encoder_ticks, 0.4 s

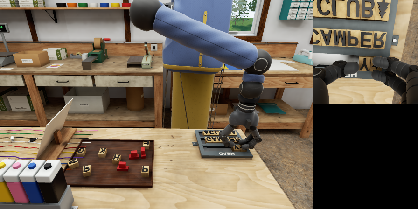R joints 94 -6 -111 90 -69 3 82, 643 256 35, 0 -1 -100, -23 97 -1, 25, tips 0 -25 159, 15 23 160, -15 23 160. Torso joints 721. Base. Camera 1360 93 554, -87 -23 -44, -25 97 0
3113,1979,785,3069,1262,2088,2985,25,0,-25,159,15,23,160,-15,23,160,721,0,0,2048

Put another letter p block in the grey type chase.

3132,1989,780,3081,1269,2103,2927,32,0,-29,159,15,27,160,-15,27,160,725,0,0,2048
